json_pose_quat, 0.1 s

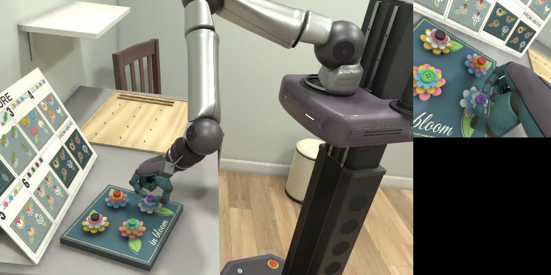R 512 38 868, 0 0 -100, 72 -69 0, 10, tips 18 29 107, 18 65 108, 6 44 74, -10 40 66, -22 39 58. Base. Camera 660 720 1429, -33 -82 -48, -94 31 11
{"arm": {"position": [0.512, 0.038, 0.868], "rotation": [0.002, 0.919, 0.394, -0.001], "gripper": 0.010, "thumb": [0.018, 0.029, 0.107], "index": [0.018, 0.065, 0.108], "middle": [0.006, 0.044, 0.074], "ring": [-0.010, 0.040, 0.066], "little": [-0.022, 0.039, 0.058]}, "base": [0.000, 0.000, 0.000]}

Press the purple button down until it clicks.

{"arm": {"position": [0.512, 0.039, 0.875], "thumb": [0.018, 0.030, 0.107], "middle": [0.006, 0.044, 0.073], "ring": [-0.010, 0.040, 0.065], "little": [-0.022, 0.040, 0.060]}}
